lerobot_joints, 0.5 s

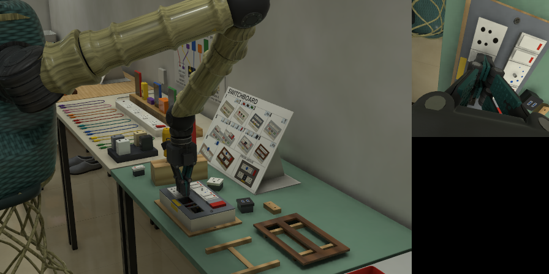R joints 117 37 29 131 -103 -43 11, 514 -197 81, 0 1 -100, 98 -22 0, 0. Torso joints 833. Base. Camera -431 -1473 789, 60 73 -32, 77 -64 -2
{"j1.pos": 117.1, "j2.pos": 37.0, "j3.pos": 29.0, "j4.pos": 131.2, "j5.pos": -103.1, "j6.pos": -43.2, "j7.pos": 10.6, "grip.pos": 0, "t1.pos": 832.9, "forward.pos": 0.0, "left.pos": 0.0, "turn_left.pos": 0.0}

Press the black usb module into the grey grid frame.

{"j1.pos": 121.8, "j2.pos": 41.5, "j3.pos": 27.4, "j4.pos": 122.8, "j5.pos": -89.3, "j6.pos": -44.6, "j7.pos": -3.6, "grip.pos": 41, "t1.pos": 833.3, "forward.pos": 0.1, "left.pos": 0.0, "turn_left.pos": 0.0}
